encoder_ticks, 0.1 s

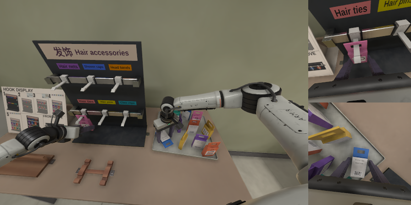R joints 84 39 -107 93 -96 70 47, 474 -198 23, 0 0 -100, -16 99 0, 73. L joints 61 53 -78 94 -131 38 32, 640 229 90, 67 -26 -69, -36 -93 0, 57. Torso joints 356. Base. Head -18 38. Camera 152 -27 577, 75 -24 -62, -31 -95 0
3004,2489,832,3109,953,2843,2584,73,2744,2645,1164,3115,555,2482,2415,57,356,0,0,2048,1843,2481

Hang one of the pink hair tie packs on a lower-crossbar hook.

3005,2490,832,3110,952,2843,2585,53,2744,2646,1164,3114,557,2481,2414,74,356,0,0,2048,1844,2481
